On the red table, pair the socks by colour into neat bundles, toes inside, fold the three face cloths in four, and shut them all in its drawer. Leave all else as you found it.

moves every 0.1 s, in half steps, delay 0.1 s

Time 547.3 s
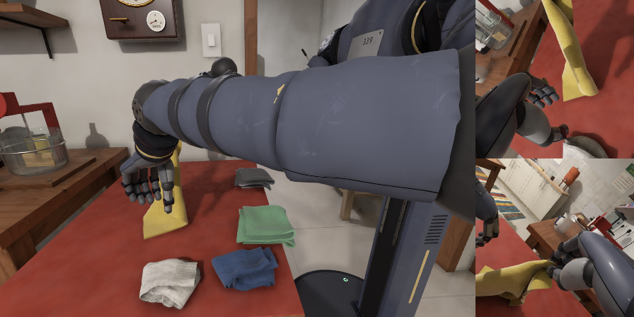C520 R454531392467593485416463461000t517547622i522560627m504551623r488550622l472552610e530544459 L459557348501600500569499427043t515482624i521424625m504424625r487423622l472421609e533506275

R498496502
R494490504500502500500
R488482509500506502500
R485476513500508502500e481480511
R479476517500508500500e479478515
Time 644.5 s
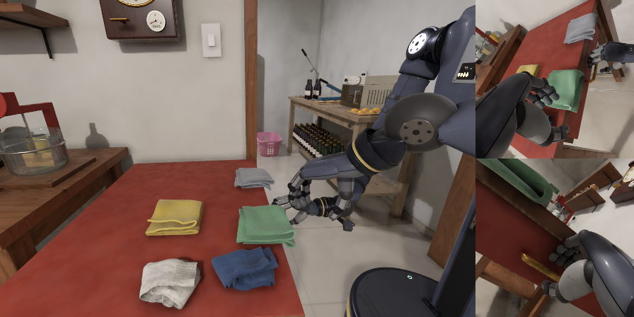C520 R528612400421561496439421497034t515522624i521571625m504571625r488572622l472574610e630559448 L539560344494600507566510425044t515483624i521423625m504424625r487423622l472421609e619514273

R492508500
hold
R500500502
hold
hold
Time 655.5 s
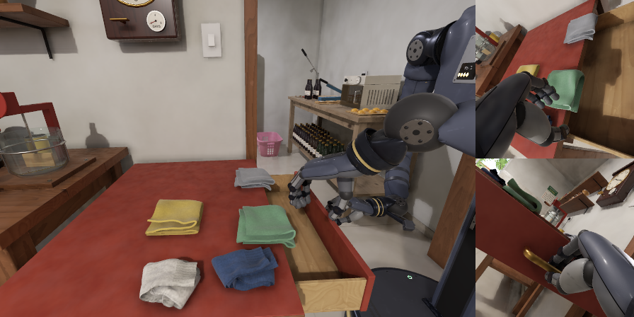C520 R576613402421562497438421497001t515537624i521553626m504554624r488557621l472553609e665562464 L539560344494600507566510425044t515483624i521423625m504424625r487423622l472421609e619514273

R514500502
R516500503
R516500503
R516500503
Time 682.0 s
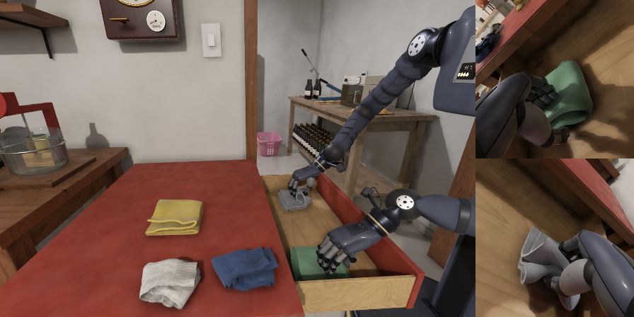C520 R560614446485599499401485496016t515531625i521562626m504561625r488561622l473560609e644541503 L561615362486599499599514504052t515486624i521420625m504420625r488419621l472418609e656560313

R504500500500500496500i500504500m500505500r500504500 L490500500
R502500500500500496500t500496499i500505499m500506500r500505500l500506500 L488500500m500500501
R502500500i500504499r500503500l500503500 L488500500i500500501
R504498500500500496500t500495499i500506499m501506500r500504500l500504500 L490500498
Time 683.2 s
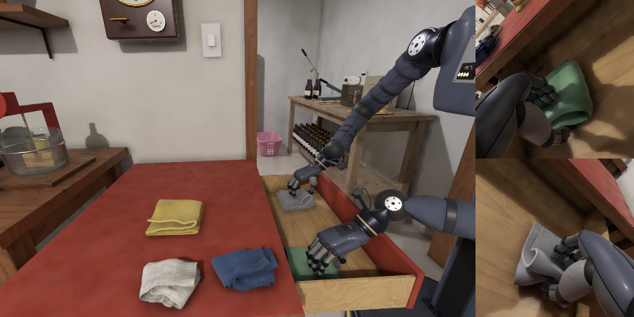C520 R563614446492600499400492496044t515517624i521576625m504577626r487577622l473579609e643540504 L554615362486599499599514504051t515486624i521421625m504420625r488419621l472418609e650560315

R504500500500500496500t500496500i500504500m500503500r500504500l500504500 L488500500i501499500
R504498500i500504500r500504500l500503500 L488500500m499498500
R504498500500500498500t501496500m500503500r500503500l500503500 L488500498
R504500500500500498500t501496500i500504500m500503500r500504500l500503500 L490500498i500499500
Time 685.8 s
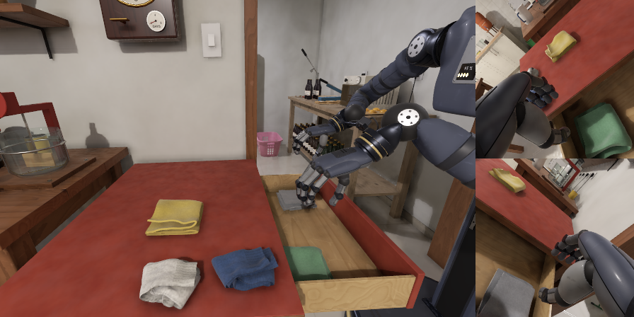C520 R564569447463593499407463496058t515510624i521583625m504583626r487584622l473585609e647526517 L544564359483599501598517494052t515486624i521419625m504420625r488419621l472418609e631553307

hold
hold
B501500500
B510500500
B525500500
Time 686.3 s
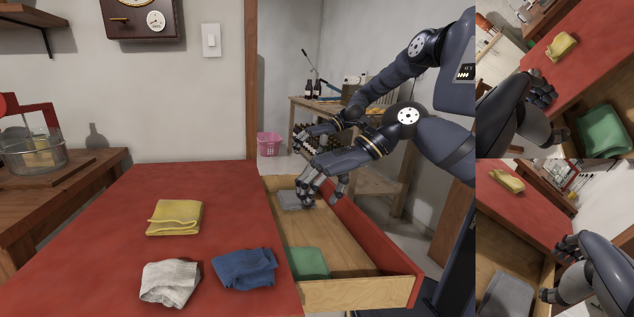C520 R563569446463593499407463496058t515510624i521583625m504583626r487584622l473585609e646526517 L544564359483599501598517494052t515486624i521419625m504420625r488419621l472418609e630553307

B539500500
B546500500
B545500500
B535500500
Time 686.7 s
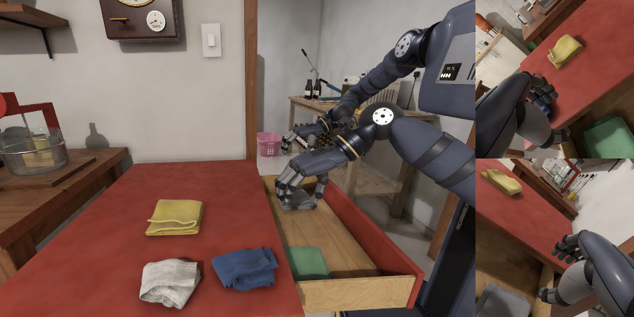C520 R546569446463593499407463496058t515510624i521583625m504583626r487584622l473585609e628526517 L527564359483599501598517494052t515486624i521419625m504420625r488419621l472418609e612553307

B519500500
hold
hold
hold
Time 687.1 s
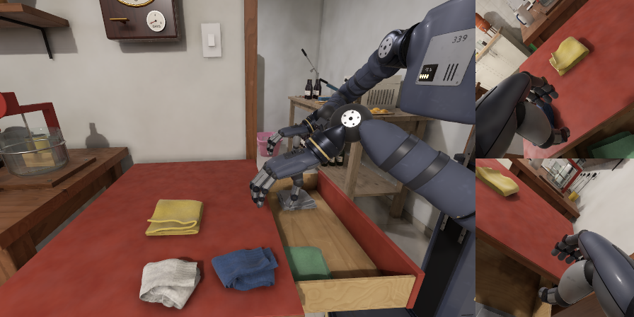C520 R539569446463593499407463496058t515510624i521583625m504583626r487584622l473585609e623526516 L520564359483599501598517494052t515486624i521419625m504420625r488419621l472418609e607553307

hold
hold
hold
hold
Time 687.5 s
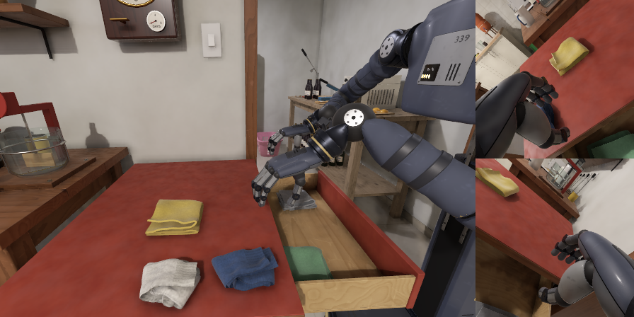C520 R539569446463593499407463496058t515510624i521583625m504583626r487584622l473585609e624526516 L520564359483599501598517494052t515486624i521419625m504420625r488419621l472418609e607553307

hold
hold
L492500502i500501500
L482500505i501500500r500501500l500501500
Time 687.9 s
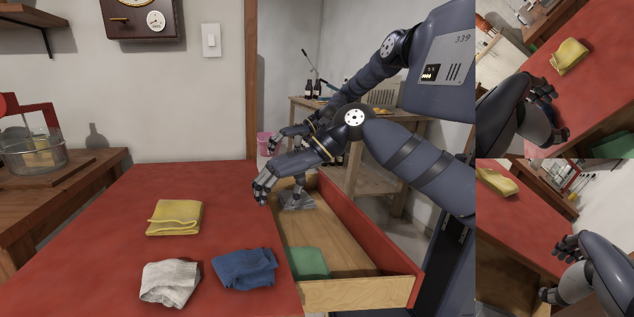C520 R540569446463593499407463496058t515510624i521583625m504583626r487584622l473585609e624526516 L520564359483599501598517494052t515486624i521419625m504420625r488419621l472418609e607553307

L466500511500498500500t500495500i500503500m500501500
L450502514t500497500i500503500m500503500r500503500l500503500
L435502518500498500500t500496500m500501500
L429502520500498500500t501490499i500505499m500504499r500504500l500503500
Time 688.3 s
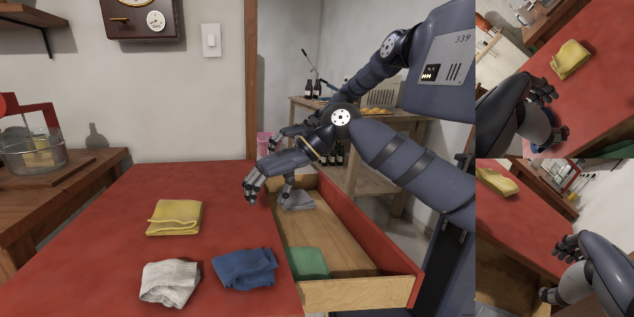C520 R540569446463593499407463496058t515510624i521583625m504583626r487584622l473585609e624526516 L512564361483599501598517495047t515484624i521422625m504421625r488421621l472420609e600551312

L427504520500496502500t500499500i500501500m500501500
L425504520t500494500i500504500m500503500r500503500l500503500
L425506520t499502501i500502501r500502500e447470528
L425506520500498500500t500497500i500501500m500501500r500503500l500504500e441460516
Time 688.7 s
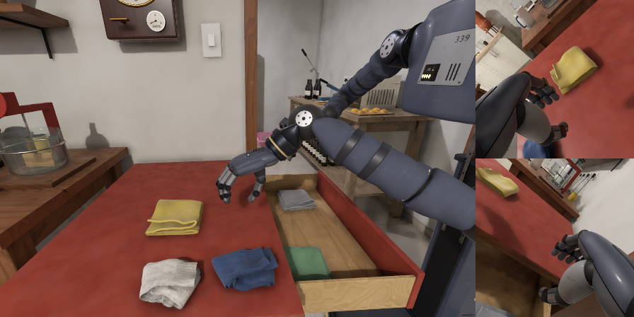C520 R540569446463593499407463496058t515510624i521583625m504583626r487584622l473585609e624526516 L496565366483599500598517497039t515478624i521425625m504424625r488425621l472423609e589546320

L425508518500496500500t500490498i500505499m500503499e443458520
L425506518502496502500t500498500i500504500m500505500r500504500l500503500
L421508519502496500500
L417510519500494500500t500503501i500502501m500504501r500503500l500503500
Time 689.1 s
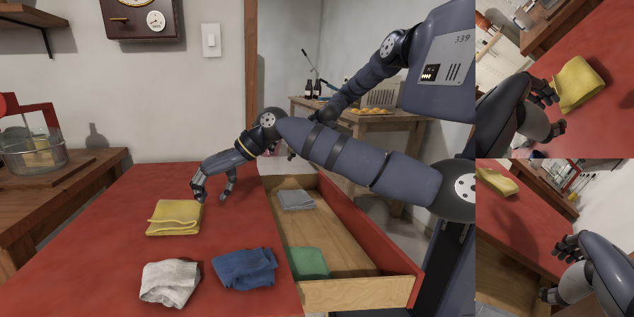C520 R540569446463593499407463496058t515510624i521583625m504583626r487584622l473585609e624526516 L480567370483599500599517499029t515473623i521430625m504428625r488428621l472426609e577538327

L417514519500496500500t500499500i500501500m500499500
L425522518500496500500t501490498i500504499m500501499
L440532512t500498500i500502500m500501500e456434549
L456540509t500495499i500504499m500504500e465436543
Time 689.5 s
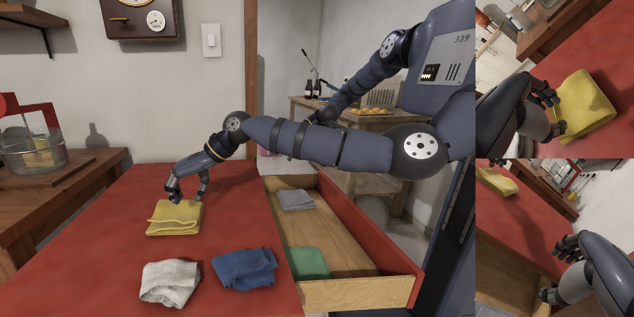C520 R540569446463593499407463496058t515510624i521583625m504583626r487584622l473585609e624526516 L463571374485599500599515502025t516471623i521433625m504429625r488431621l472429609e566524340

L474548499t499505501i500498500m500501500e477452537
L490554500i500498500e487464542
L498546498m500499500e491472540
L500526500e493478536
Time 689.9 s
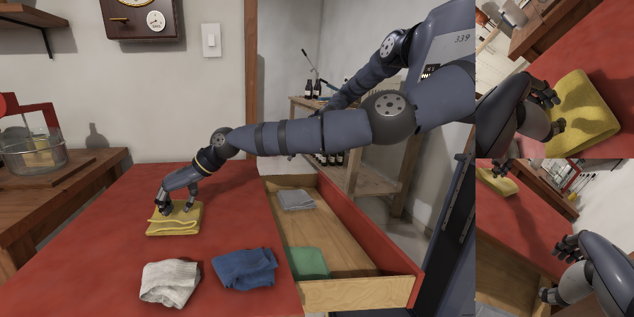C520 R540569446463593499407463496058t515510624i521583625m504583626r487584622l473585609e624526516 L459581375485599500599515502027t515473624i521432625m504431625r488431621l472429609e563515349

L500510498t500502501e495488522
Le498498508
Lt501503501e498504502
L500508498
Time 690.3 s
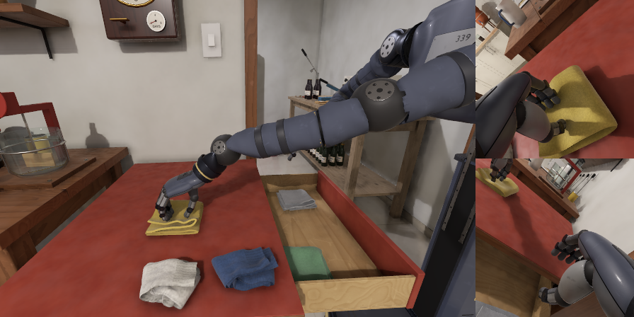C520 R540569446463593499407463496058t515510624i521583625m504583626r487584622l473585609e624526516 L459582375484599500599516502027t514473624i521432625m504431625r488431621l472429609e562513351

hold
Lt501503500
hold
L502508498
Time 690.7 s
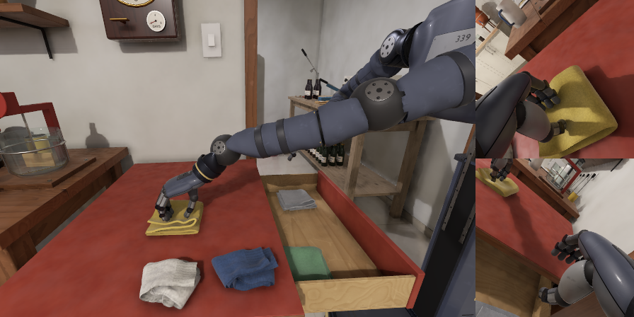C520 R540569446463593499407463496058t515510624i521583625m504583626r487584622l473585609e624526516 L458583375484599500599516502027t515474624i521432625m504431625r488431621l472429609e562513352

L506506500500500498500t501504501
L512506502500500496500t501502500i500499500r500503500l501503500
L520506505500498494500t501497500i500501500m500501500r500505500l501505500
L528506509500498492500t501493499i500504500m500502500
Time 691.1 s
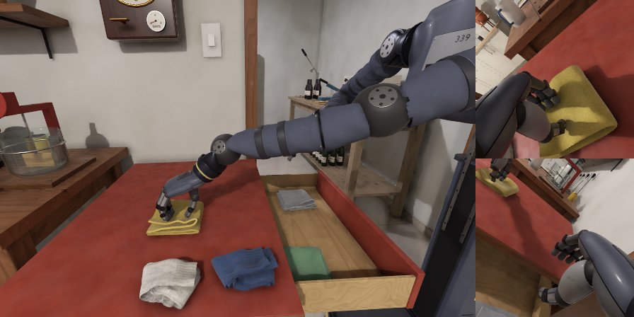C520 R540569446463593499407463496058t515510624i521583625m504583626r487584622l473585609e624526516 L460583375486599500599514502027t515473624i521431625m504431625r488432621l472430609e564517347

L536506513500500490500t501493499
L540506515500500488500t501497499r500502500l500502500
L542506515500500490500t500500501m500502499r500503500l500502500
L544506515500500492500t500502501m500502500l500502500
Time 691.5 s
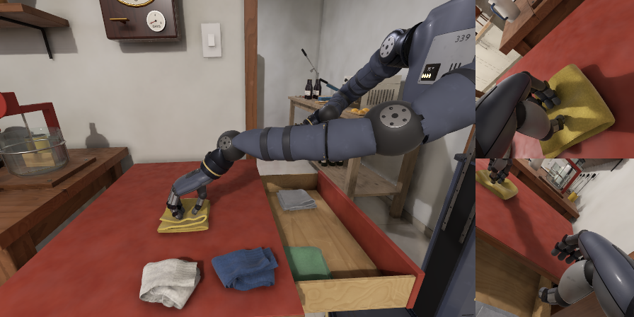C520 R540569446463593499407463496058t515510624i521583625m504583626r487584622l473585609e624526516 L467583378492600500600508503019t516466622i521434625m504432625r488436621l473434609e566524342

L544506513500500492500t500503501i500501500
L544506513i500501500r500502500l500502500
L544506515
L546506515t500502501
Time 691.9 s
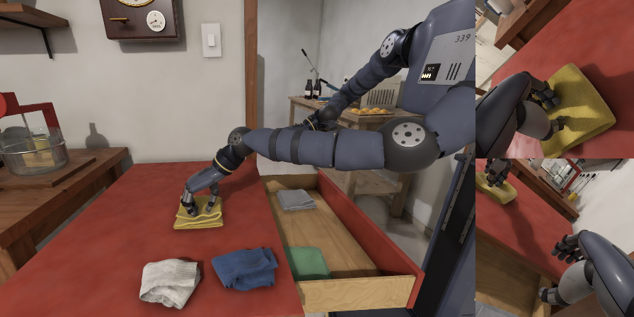C520 R540569446463593499407463496058t515510624i521583625m504583626r487584622l473585609e624526516 L476583381495600500600505502020t515468623i521434625m504433625r488438622l473436609e570530337

L546504515500500496500
L544506513t500502501
L544506513m500501500r500502500
L544506515500500496500l500501500
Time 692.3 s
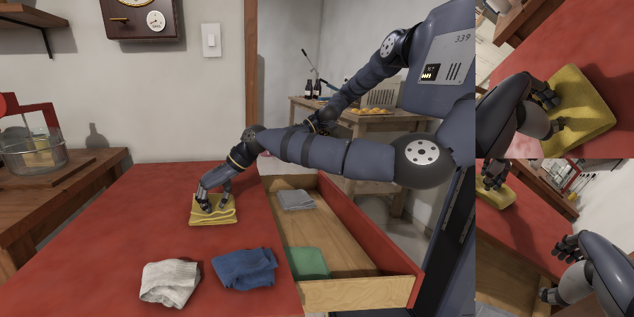C520 R540569446463593499407463496058t515510624i521583625m504583626r487584622l473585609e624526516 L484583385496600500600504502020t515469624i521434625m504434625r488438622l473437609e575535334

L544506515
L544506515m500501500
L546506513500498498500
L546504513
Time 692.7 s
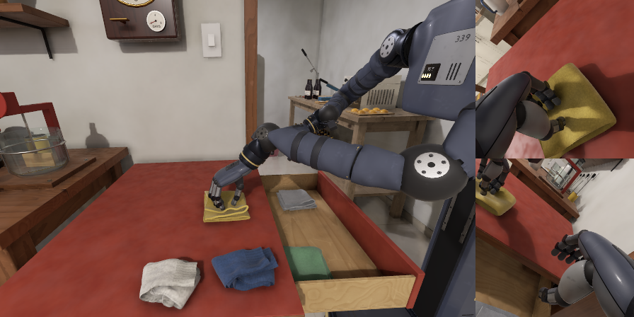C520 R540569446463593499407463496058t515510625i521583625m504583626r487584622l473585609e624526516 L493583388497600500600503502020t515469624i521434625m504434625r488440622l473438609e579540333

L544504515
L544506515498500496500
L544504515i500501500
L546504515
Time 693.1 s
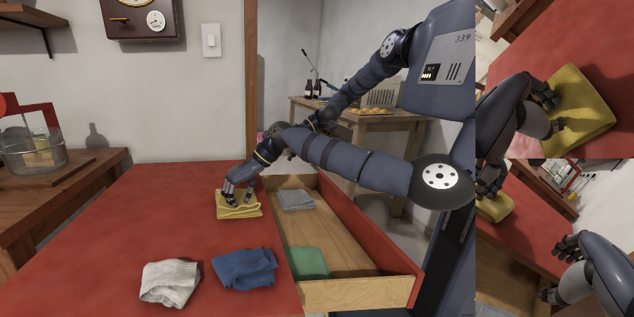C520 R540569446463593499407463496058t515510624i521583625m504583626r487584622l473585609e624526516 L502583391498600500600502503020t515469624i521434625m504434625r488440622l473438609e582543332

L546506515
L544504515
L540504513t500501500
L534504511
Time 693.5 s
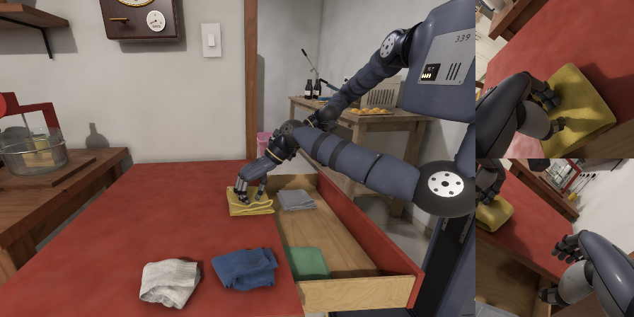C520 R540569446463593499407463496058t515510624i521583625m504583626r487584622l473585609e624526516 L510583395498600500600502503020t515469624i521435625m504434625r488440622l473438609e586546332

L526504507m500501500
L518504505500498498500
hold
hold
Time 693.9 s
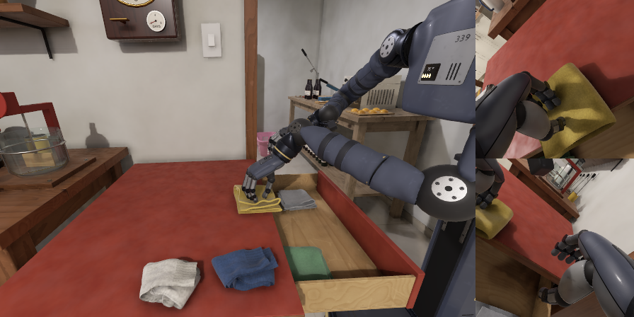C520 R540569446463593499407463496058t515510624i521583625m504583626r487584622l473585609e624526516 L515583396498600500600502503020t515469624i521435625m504435625r488440622l473438609e588547333

hold
L506504498500502500500
L508504500500504500500
L510506500500506498500
L512506500500508498500
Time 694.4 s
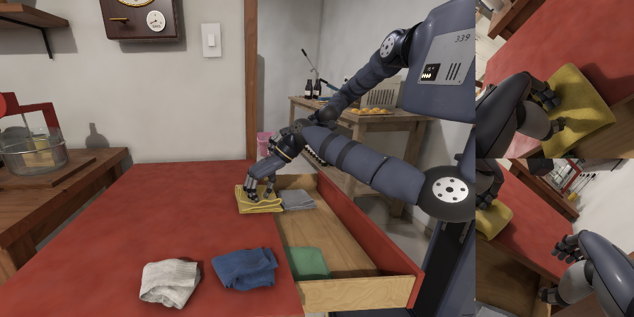C520 R540569446463593499407463496058t515510624i521583625m504583626r487584622l473585609e624526516 L515583397498600500600502501020t515469624i521435625m504435625r488440622l473438609e588548332

L510506498500506500500
L508506498500504500500
L506506498
L506506498500502498500
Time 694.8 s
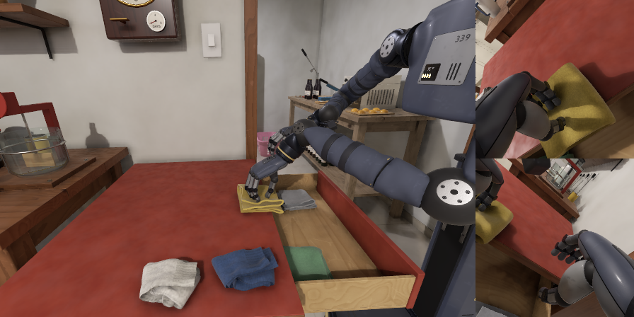C520 R540569446463593499407463496058t515510624i521583625m504583626r487584622l473585609e624526516 L517583397498600500600502497020t515469624i521435625m504435625r488440622l473438609e589548331

hold
hold
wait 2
L502504496
L502496496
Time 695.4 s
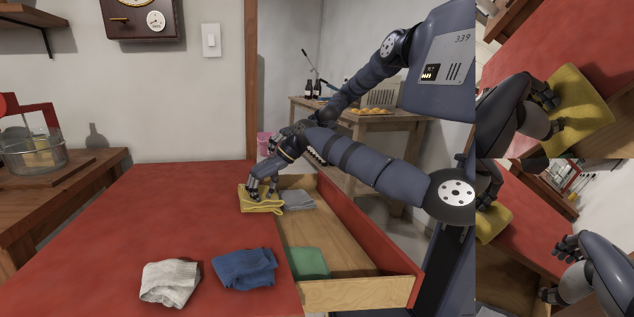C520 R540569446463593499407463496058t515510624i521583625m504583626r487584622l473585609e624526516 L517583397498600500600502496020t515470624i521435625m504435625r488440622l473438609e589548330

R502500498500500502500 L500484496
R504500496500500504500 L498466496
R506502492500500506500 L496450492500498500500
R506502488500500508500 L495448482t500504500i500497500m500497500r500492500l500492500
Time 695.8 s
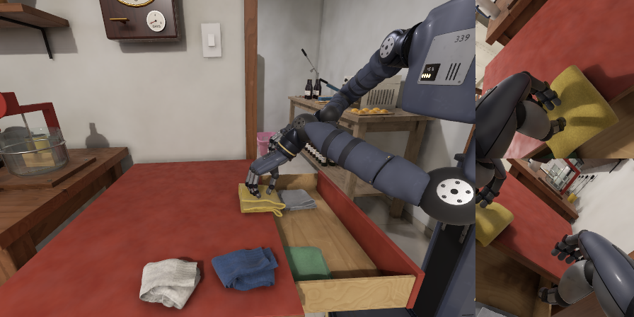C520 R540569445460592499408460496058t515510624i521583625m504583626r487584622l473585609e625527516 L517577396499600500600501497020t515470624i521435625m504435625r488440622l473438609e587547330

R511504482500500512500 L493454470t500505500i500496500m500496500
R513506474500500514500 L490462448500498500500r500492500l500492500
R515508466497500516500 L490468428e498490446
R513508462497500516500 L489476416e502490436
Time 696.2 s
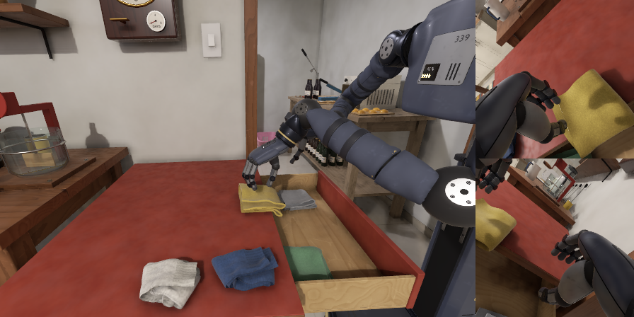C520 R542570440452587498413452496058t515510624i521583625m504583626r487584622l473585609e628532512 L515568386499600500600501498028t515475624i521431625m504431625r488431622l473429609e586545323

R513508460499500516500 L489484414500498500500e508492436
R511508460499500518500 L487492418
R509512460499500516500 L487498422500498498500
R507512458499500516500 L486500424500496498500
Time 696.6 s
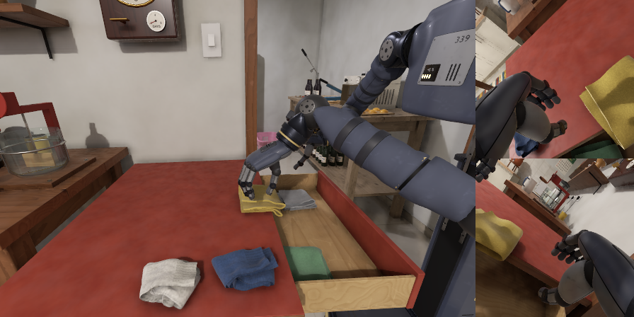C520 R544571432441581498419441497058t515510625i521583625m504583626r487584622l473585609e632541505 L512566368499600500600501499029t515475624i521431625m504431625r488431622l473429609e588543311

R507512456499500516500 L485502421500496500500
R507512454499500516500e507532458 L485502421
R508514450499500516500l500501500e505532456 L484502423500498500500
R506514446497500518500e506534450 L486504430500498500500
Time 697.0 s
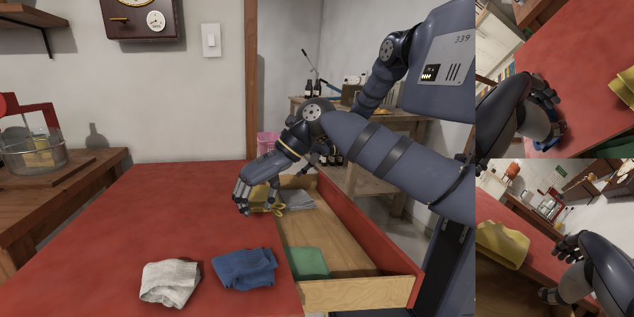C520 R545574422432573498427432497058t515510624i521583625m504583626r487584622l473586609e634548496 L508566352499600500600501501029t515475624i521431625m504431625r488431622l473429609e592541301

R504518442497500518500t500497500i500503500m500503500r500503500l500502500e504536446 L488506434500498500500
R500524436499500518500l500502500e498536438 L490514436
R494526430499500520500l500502500e490534432 L492522442
R488526438499500518500 L495530460
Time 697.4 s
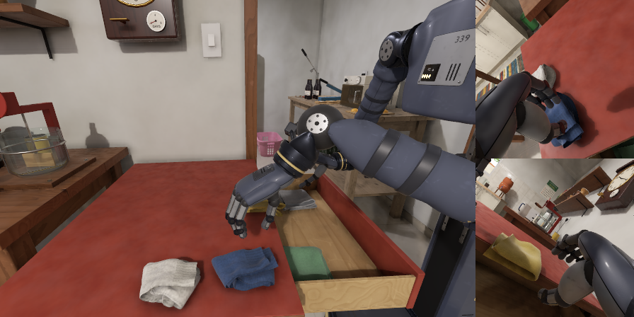C520 R545578408422563498437422497063t515508625i521586625m504586625r487587622l472589609e634556482 L506569338499600500600501502029t515475624i521431625m504431625r488431622l473429609e595539293

R484524449500500512500 L499532480
R483520469498498508500 L500530494
R487512484 L500522500
R494506494500500502500
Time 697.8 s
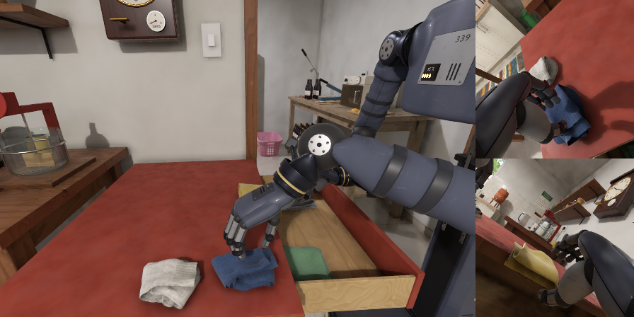C520 R541582401418558497443418498064t515508625i521586625m504586625r487587622l473589609e630559474 L506575336499600500600501502029t515475624i521431625m504431625r488431622l473429609e598540293

L500504500
L500500500
hold
hold
hold
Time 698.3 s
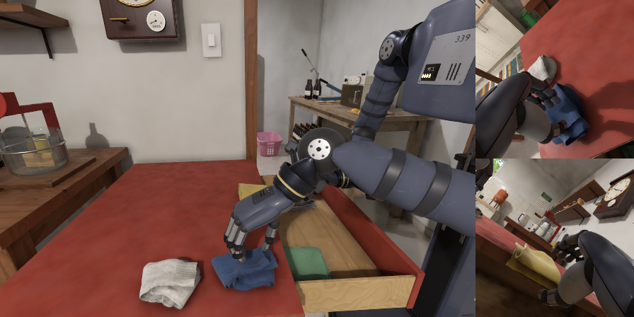C520 R541582400418557497443418498064t515508625i521586625m504586625r487587622l473589609e630559474 L506576336499600500600501502029t515475624i521431625m504431625r488431622l473429609e598540293

R490502500
R480506497
R464512497
R452518496
R446518496
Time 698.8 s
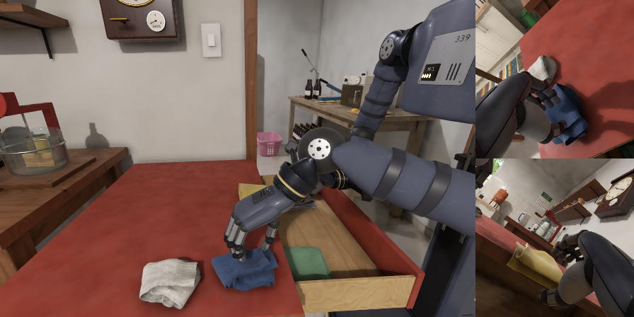C520 R536584400418557497443418498064t515508625i521586625m504586625r487587622l473589609e626560471 L506576336499600500600501502029t515475624i521431625m504431625r488431622l473429609e598540293

R448518494
R460514497500498498500
R474508499
R488504500
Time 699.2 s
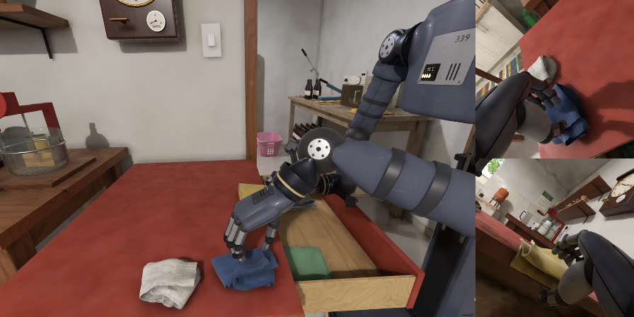C520 R526588399418558496442418497064t515508625i521586625m504586625r487587622l473589609e620560468 L505576336499600500600501502029t515475624i521431625m504431625r488431622l473429609e598540293

hold
hold
hold
R502500500500502502500t500503500i500498500m500499500r500493500l500493500
R502502498t500509500i500495501m500497500
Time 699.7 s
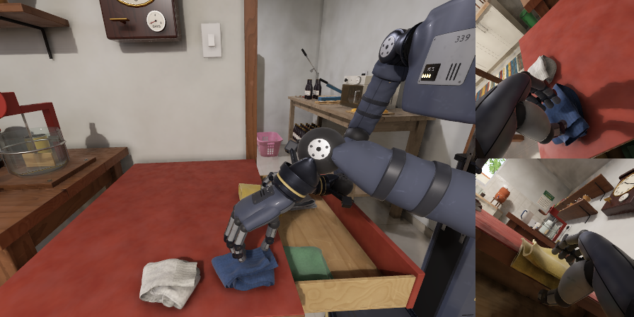C520 R525588399418557497443418498063t515508625i521586625m504586625r487586622l473587610e620560468 L506576336499600500600501502029t515475624i521431625m504431625r488431622l473429609e598540293

R502504498t500505500i500495500m500495500r500496500l500497499
Rt500503500i500497500m500498500r500497500l500498499
R500502500t500509499i500494499m500496499r500496500l500496500
R498504500t500504500i500495500m500495500r500495500l500495500
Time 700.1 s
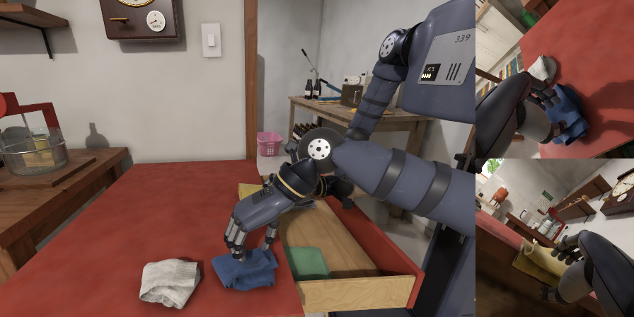C520 R525589399418557497443418498051t515515624i521580625m504582625r487579622l473581609e620560467 L506576336499600500600501502029t515475624i521431625m504431625r488431622l473429609e598540293

R498504500t500504500i500495500
Rt500503500i500496500m500495500r500495500l500496500
R500502500i500495500m500495500
R498504500t500504500m500495500r500495500l500495500
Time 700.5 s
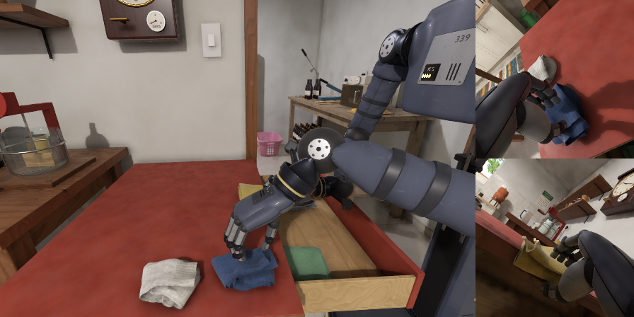C520 R525589399418557497443418498040t515520624i521575625m504576625r487574622l473576609e620560467 L506576336499600500600501502029t515475624i521431625m504431625r488431622l473429609e598540293

R498502500t500503500i500495500m500495500
R500498500t500503500i500495500m500495500r500495500l500495500
R500496500t500504500i500495500m500494500r500495500
R500496500t500504500i500495500m500494500r500494500l500495500
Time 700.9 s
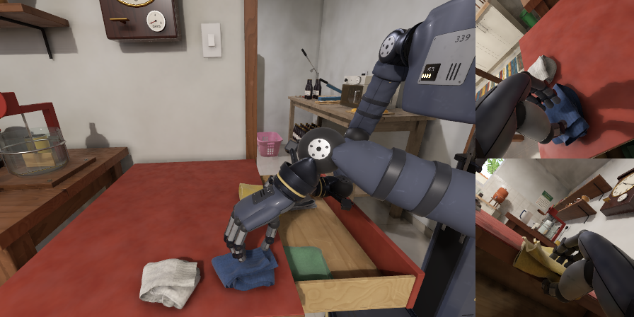C520 R524589399418557497443418498033t515524624i521571626m504572626r487570622l473571609e619560467 L506576336499600500600501502029t515475624i521431625m504431625r488431622l473429609e598540293

Rt500504500i500494500m500494499r500495500
R500498502t500504500i500494500m500493499r500494500l500495500
R500496502t500504500i500493499m500493499l499496500
R500496500t500504500i500493499r500493499l499495500
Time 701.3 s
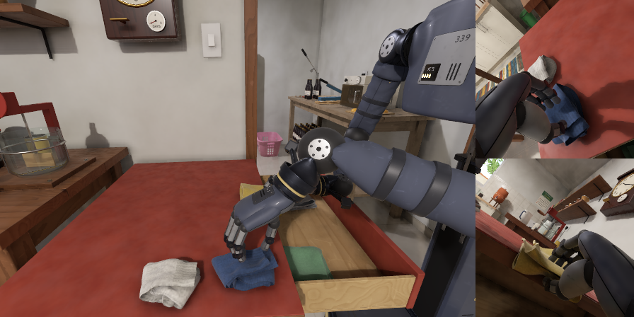C520 R524587399418557497443418498023t515528624i521566626m504566626r487564622l473565609e620560467 L506576336499600500600501502029t515475624i521431625m504431625r488431622l473429609e598540293

R500498500t500504500i500493500m500494500l500496500
R500498500t500504500m500494500
R500498500t500505500
Rt500508498i499494498m500496498r500494500l500495500
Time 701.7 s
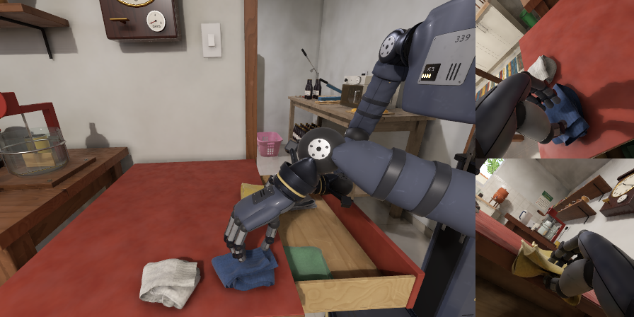C520 R524587399418557497443418498017t515530625i521562627m504562627r487560622l473561609e620560467 L506576336499600500600501502029t515475624i521431625m504431625r488431622l473429609e598540293

Rt501517495i499489496m500494497r500493500l500494500
Rt502523492i499485495m501492496
Rt502522492r501495499l500497500
Rr501494498
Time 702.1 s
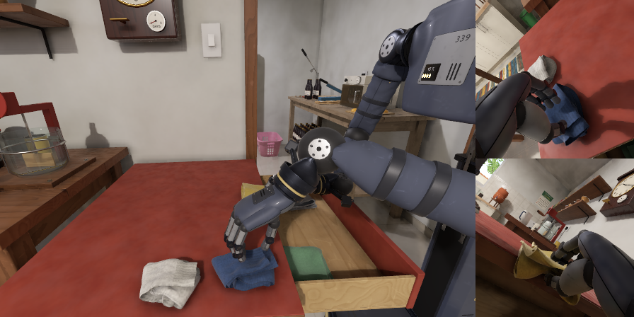C520 R524586399418557497443418498010t515535624i521560626m504560626r487557623l473555609e620560467 L506575336499600500600501502029t515475624i521431625m504431625r488431622l473429609e598540293

Rm500492497
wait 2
R502502502i499486495
R508500502
R518496503498500498500
R528494505498500496500r501495498
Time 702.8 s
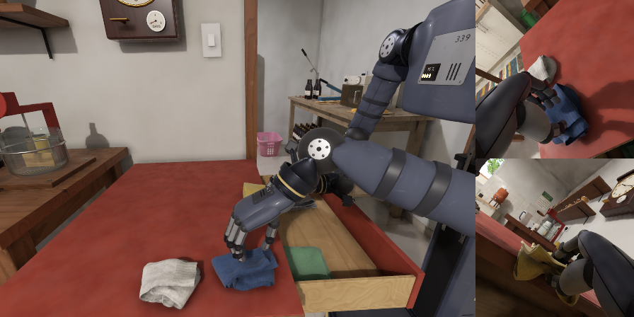C520 R526586399418557497443418498009t515535624i521560626m504559625r487554622l473555609e621560468 L506576336499600500600501502029t515475624i521431625m504431625r488431622l473429609e598540293

R536490505500500494500
R542488505500500494500e523498521
R542488507500500494500
R542488507500500494500
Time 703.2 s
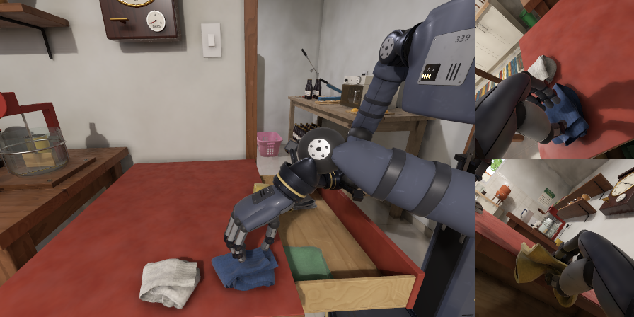C520 R534584400421561497439421498009t515535624i521560626m504559625r487553621l473555609e626560472 L506576336499600500600501502029t515475624i521431625m504431625r488431622l473429609e598540293

R542490507500500492500l500499500
R542492507500500490500t502520492
R542492507500500490500
R540492509500500490500
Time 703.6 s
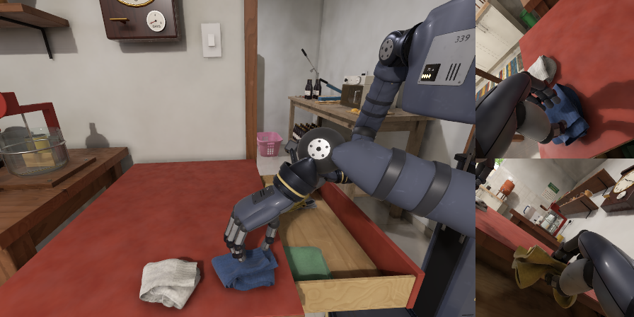C520 R544582402425566497434425497009t515535624i521560626m504559625r488553621l473554609e633559476 L506576336499600500600501502029t515475624i521431625m504431625r488431622l473429609e598540293

R536494507500500490500
R532496507500500490500
R524498505500500492500
R514498504t502521492
